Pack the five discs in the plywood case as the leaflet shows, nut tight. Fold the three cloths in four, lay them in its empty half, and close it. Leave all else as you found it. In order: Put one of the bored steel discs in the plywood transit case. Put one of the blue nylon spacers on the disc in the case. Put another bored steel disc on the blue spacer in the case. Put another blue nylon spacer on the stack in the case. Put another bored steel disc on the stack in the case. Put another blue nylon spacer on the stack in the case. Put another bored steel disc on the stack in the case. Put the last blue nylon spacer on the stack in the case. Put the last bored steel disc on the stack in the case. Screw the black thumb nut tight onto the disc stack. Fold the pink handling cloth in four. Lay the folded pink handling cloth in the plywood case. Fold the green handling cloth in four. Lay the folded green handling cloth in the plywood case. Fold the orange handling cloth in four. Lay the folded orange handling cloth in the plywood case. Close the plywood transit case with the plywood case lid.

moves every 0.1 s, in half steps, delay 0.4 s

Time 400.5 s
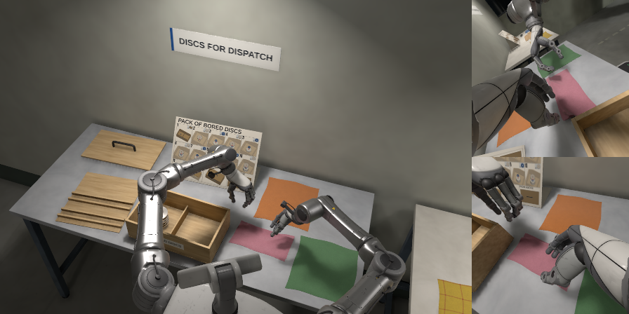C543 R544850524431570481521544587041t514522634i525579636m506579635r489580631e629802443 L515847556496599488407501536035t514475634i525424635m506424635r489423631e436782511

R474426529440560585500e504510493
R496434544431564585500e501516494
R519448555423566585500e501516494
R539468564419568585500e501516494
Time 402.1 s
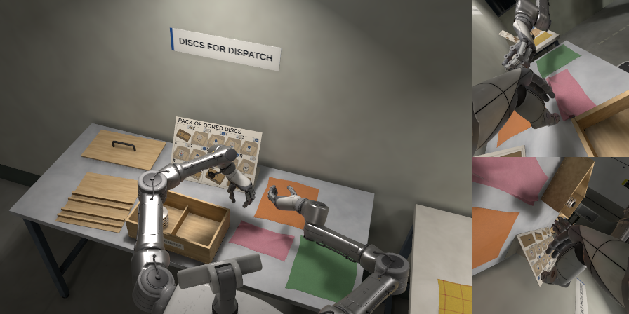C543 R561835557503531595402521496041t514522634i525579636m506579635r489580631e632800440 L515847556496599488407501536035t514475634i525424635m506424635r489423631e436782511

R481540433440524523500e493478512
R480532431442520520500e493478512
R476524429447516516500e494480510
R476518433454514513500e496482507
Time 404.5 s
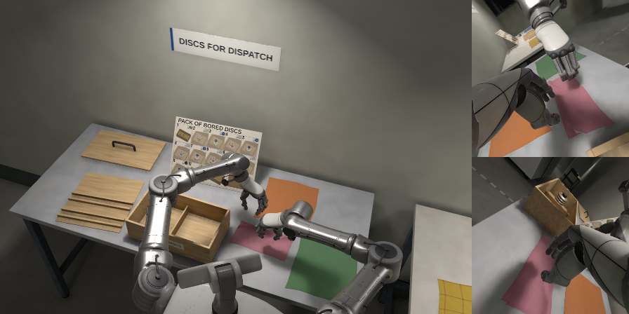C543 R543862522504599511407500536037t514524634i525577635m506578635r489579631e626796448 L531855550496599488407501537037t514476634i525423635m506423635r489422631e447786512

R488536505 L524554486
R490538501 L516558488
R493534500 L511556488e529534494
R495528501e490516506 L508544491
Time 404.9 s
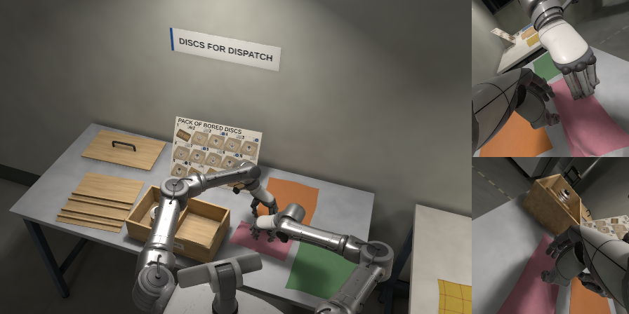C543 R539869524504599511407500537037t514524634i525577635m506578635r489579631e622800451 L541864546495599488407500537037t514476634i525423635m506423635r489422631e455792511

R496516500 L504528493
R498506499 L500512496
hold
L499498497
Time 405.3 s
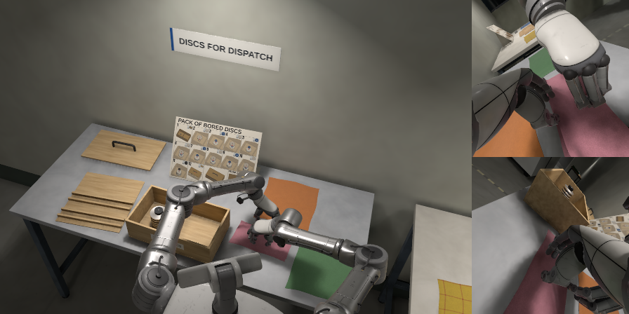C543 R537877525504599511407500537037t514524634i525577635m506578635r489579631e619805451 L544876544495599488407500537037t514476634i525423635m506423635r489422631e460798510

hold
R498500499 L499500497
R498504499 L499506495
R498510499 L499514495
R501510498 L499518495
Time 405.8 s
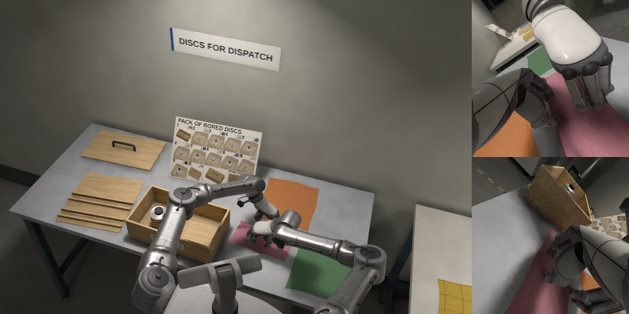C543 R537878525504599512407500537037t514524634i525577635m506578635r489579631e619805452 L544878544496599488407500537037t514476634i525423635m506423635r489422631e460800510

R501506498 L498516496
L498512496
R498500499 Lm500499501
R498502499 L497508498
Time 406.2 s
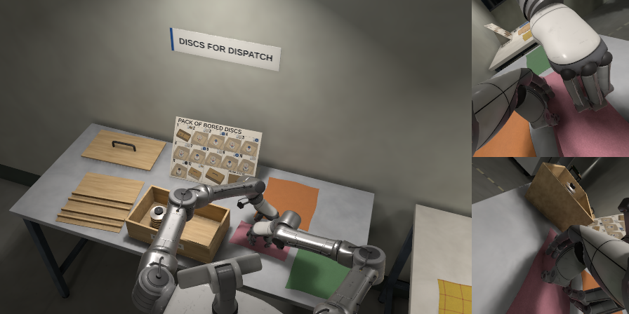C543 R537880526504599511407500537037t514524634i525577635m506578635r489579631e618807452 L544881544496599488407500537037t514476634i525423635m506423635r489422631e460801510

L497506498m501498502
R500502500
L497504498
R498502499
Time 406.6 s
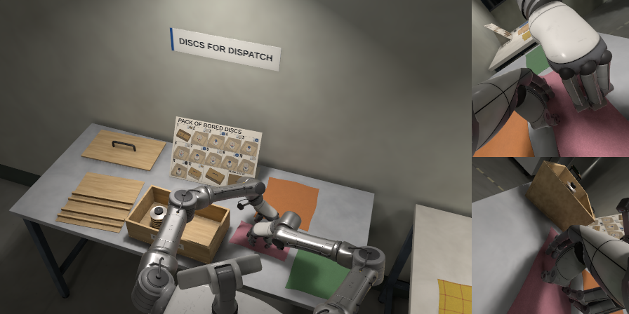C543 R537880526504599512407500537037t514524634i525577635m506578635r489579631e618807452 L544881544496599489407500537037t514476634i525423635m506423634r489422631e461802510

Ri500501500 Lm500497502
R499502497
hold
hold
R501504498t500502500i500497500m500496500r500497500 Lt501496500i500503500m500502501r500503500
